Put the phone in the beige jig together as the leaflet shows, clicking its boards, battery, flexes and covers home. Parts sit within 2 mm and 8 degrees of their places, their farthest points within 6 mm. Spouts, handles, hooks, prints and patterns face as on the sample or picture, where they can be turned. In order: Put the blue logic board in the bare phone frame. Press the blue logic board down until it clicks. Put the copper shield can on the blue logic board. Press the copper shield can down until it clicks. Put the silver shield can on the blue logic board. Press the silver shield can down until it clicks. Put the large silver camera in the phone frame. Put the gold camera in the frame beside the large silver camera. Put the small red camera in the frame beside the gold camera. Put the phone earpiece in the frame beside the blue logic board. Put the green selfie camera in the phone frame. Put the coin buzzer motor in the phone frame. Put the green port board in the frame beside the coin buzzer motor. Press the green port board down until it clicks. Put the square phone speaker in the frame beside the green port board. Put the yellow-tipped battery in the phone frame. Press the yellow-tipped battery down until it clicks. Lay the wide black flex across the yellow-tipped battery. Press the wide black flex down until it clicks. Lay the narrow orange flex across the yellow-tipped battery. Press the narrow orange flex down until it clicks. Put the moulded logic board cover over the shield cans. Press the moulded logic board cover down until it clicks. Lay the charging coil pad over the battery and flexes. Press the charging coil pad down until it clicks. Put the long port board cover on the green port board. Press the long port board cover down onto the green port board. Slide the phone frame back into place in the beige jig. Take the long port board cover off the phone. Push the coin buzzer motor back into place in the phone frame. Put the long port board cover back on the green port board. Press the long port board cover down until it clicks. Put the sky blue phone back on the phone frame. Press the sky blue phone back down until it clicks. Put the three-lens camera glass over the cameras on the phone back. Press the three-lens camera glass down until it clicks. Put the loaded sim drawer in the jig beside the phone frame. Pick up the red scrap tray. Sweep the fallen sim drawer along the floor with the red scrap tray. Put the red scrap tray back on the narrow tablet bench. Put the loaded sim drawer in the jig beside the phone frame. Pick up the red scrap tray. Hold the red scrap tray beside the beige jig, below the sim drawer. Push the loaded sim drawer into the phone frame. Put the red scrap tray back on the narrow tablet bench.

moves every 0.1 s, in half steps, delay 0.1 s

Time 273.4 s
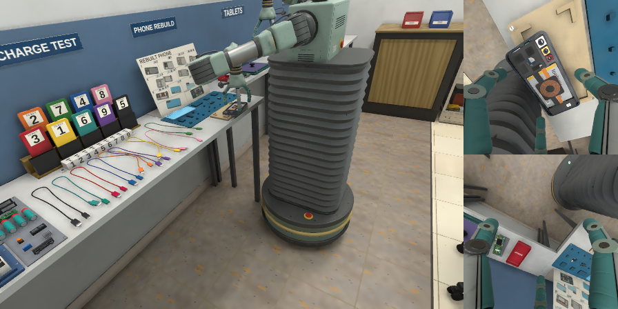C532 R546556650500600500446500416142t500418647i571541647m429541647e602518687 L498615548500600500409500542120t500568647i559466647m441466646e470556484

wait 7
L500498500
hold
hold
L502498499
hold
L502500499
L502508499
L501518497
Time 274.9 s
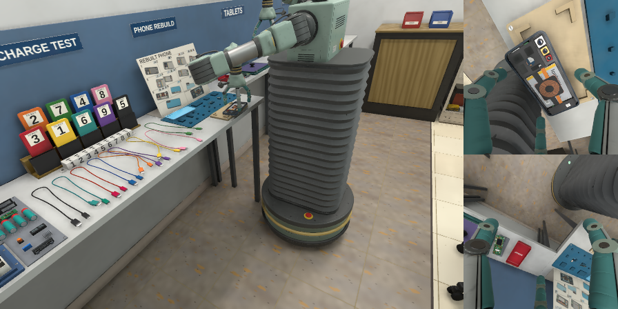C532 R546556650500600500446500416142t500418647i571541647m429541647e602518687 L497615549500600500409500542120t500568647i559466647m441466646e470556484

L503522496
L503520496e502506499
L502512499
hold
hold
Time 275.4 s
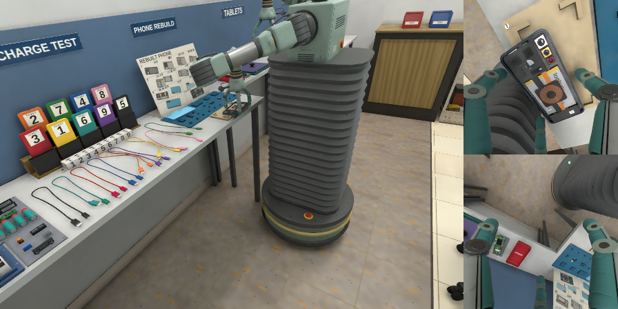C532 R546556650500600500446500416142t500418647i571541647m429541647e602518687 L497620548500600500409500542120t500568647i559466647m441466646e470558484

hold
Lt500490500i493504500m508504500
Lt500487500i490506500m511506500
Li490506500
Lt500500501i497502500m503502500
Lt500498501i496503501m505504501
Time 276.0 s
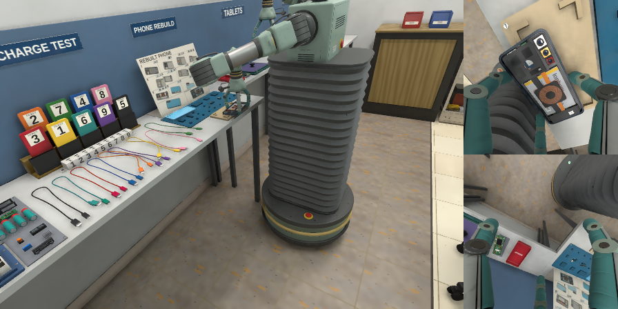C532 R546556650500600500446500416142t500418647i571541647m429541647e602518687 L497620549500600500409500542101t500558647i551470647m450470646e470558484

Lt500495500i494504501m506505501
Lt500492499i492506500m508506500
Lt500489499i492506499m507506499
Lt500488499i494507499m507507499
Lm505507500
Lt500491500i499507500m502507500
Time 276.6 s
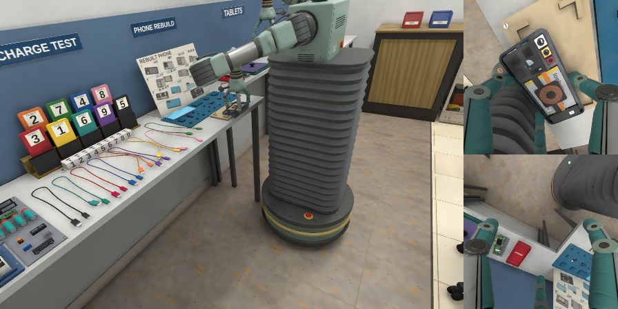C532 R546556650500600500446500416142t500418647i571541647m429541647e602518687 L497620549500600500409500542094t500558646i545472647m455472647e470558484

Lt500493500i502506500m499506500
Lt500494500i503504500m498504500
Lt500495500i502503500m498503500
Lt500495500i502502500m498502500
Lt500496500i502501500m498502500
L499496498500502500500m498501500
L493494499500504500500i502501500
L487492501501506502500i501502500m499502500
L480494502501510502500t500491500i497505500m503506500
L478496501501510502500t500488500i493508500m506508500
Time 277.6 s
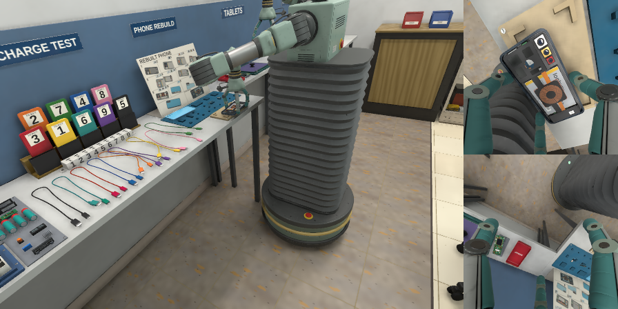C532 R546556650500600500446500416142t500418647i571541647m429541647e602518687 L496619549500600500411500545098t500559646i548471647m453471647e470557484

L478498501500512500500m506508500
L479496500500512500500t500490500i495508500m505508500
L480498502501510502500t500492500i499506500m501506500
L485498501501508502500t500493501i501504500m499504500
Lt500494501i501503500m499503500
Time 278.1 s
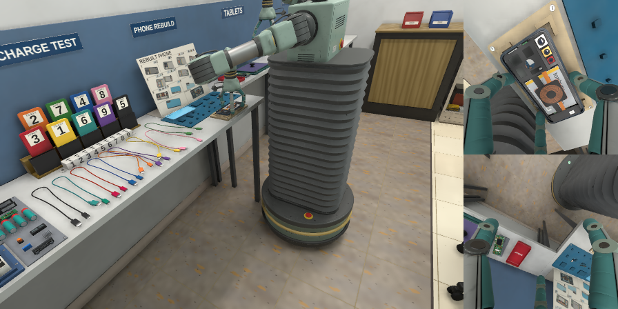C532 R546556650500600500446500416142t500418647i571541647m429541647e602518687 L490620549499600501415499553095t500559646i547472647m454473647e470555482

Li501502500m499502500
Lt500494500m499503500
Lt500489500i497506500m503506500
Lt500487499i495508499m505508499
Lm506508499
Lt500490500i497507500m504507500
Lt500492500i500505500m500505500
Lt500493500i501503500m499504500
Lt500494500i501502500m499503500
Lt500495500i501502500m499502500
Li502501500m498501500
Lt500496500
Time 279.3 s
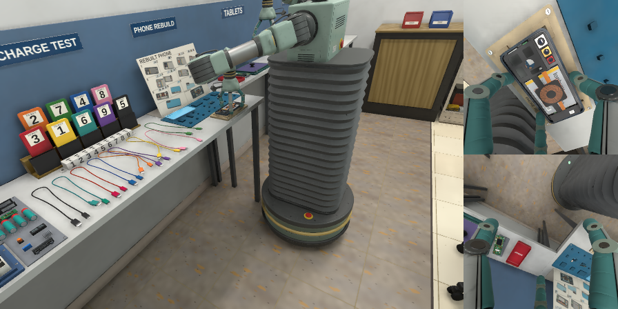C532 R546556650500600500446500416142t500418647i571541647m429541647e602518687 L490620549499600501416499554096t500559647i547472647m453472647e470555482

L502498499t500493500i500503500m500504500
L502500499t500489500i495507500m505507500
Lt500488500i493508500m507508500
L502500499t500488500
Lt500490500i496507500m504507500
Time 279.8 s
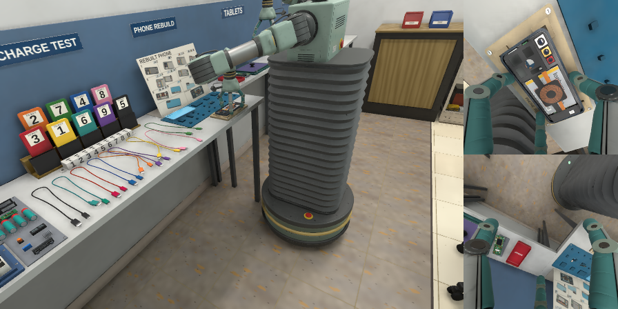C532 R546556650500600500446500416142t500418647i571541647m429541647e602518687 L490620549499600501416499554095t500559647i546473647m454473647e470555482

Lt500492500i500505500m500505500
Lt500493500i501503500m499504500
Lt500494500i502502500m499503500
Lt500495500m499502500
Li502502500m499502500
Lt500493500i500503500m500504500
Lt500491500i494504500m506504500
Lt500489500i491506499m509506499
hold
Lt500491500i497505500m504506500
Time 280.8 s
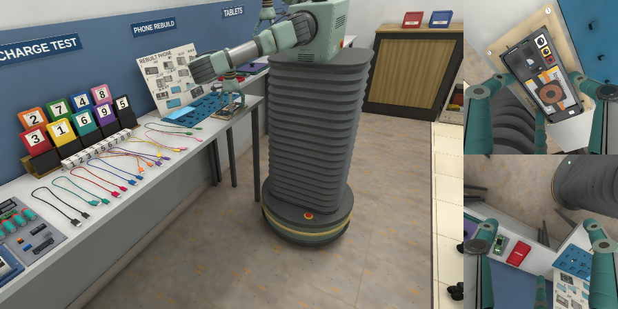C532 R546556650500600500446500416142t500418647i571541647m429541647e602518687 L490620549499600501416499554093t500559647i545472647m455472647e470555482

L502500499t500493500i503503500m499505500
Lt500494500i505503500m497504500
Lt500495500i505502500m496503500
hold
Lt500496500m497502500
Li503501500m497502500
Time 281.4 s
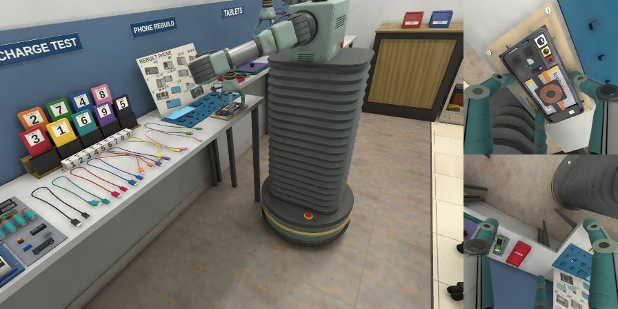C532 R546556650500600500446500416142t500418647i571541647m429541647e602518687 L490620549499600501416499554095t500559646i546472646m455472646e470555482

hold
Lt500496500
Li501501500m499501500
Lt500497500i501500500m498501500
Lt500500501i504499500m495499500
Lt500504500i507497500m492497500
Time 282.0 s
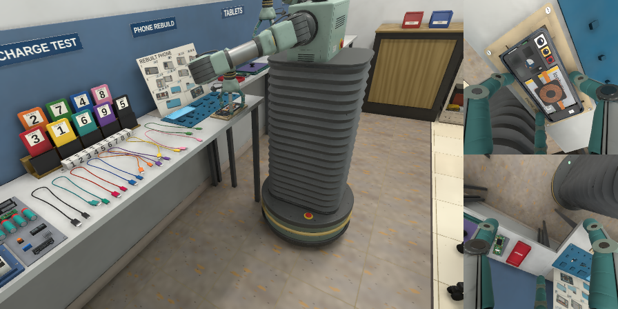C532 R546556650500600500446500416142t500418647i571541647m429541647e602518687 L490620549499600500416499554097t500559646i547471646m453471646e470555482

Lt500504500i508497500m492497500
Lt500504500i507497500m493497500
L501500497t500502500m495498500
Li503499500m496498500
hold
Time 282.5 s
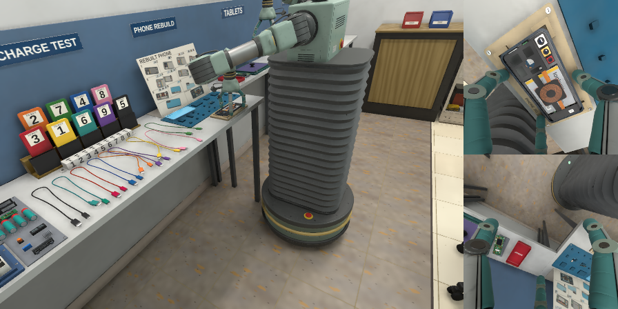C532 R546556650500600500446500416142t500418647i571541647m429541647e602518687 L490620549499600501416499554113t500564647i556468646m444468646e470555482

L502494499
L502488499
L502478499i499500500m501500500
L502474499m502501500
L502476499
hold
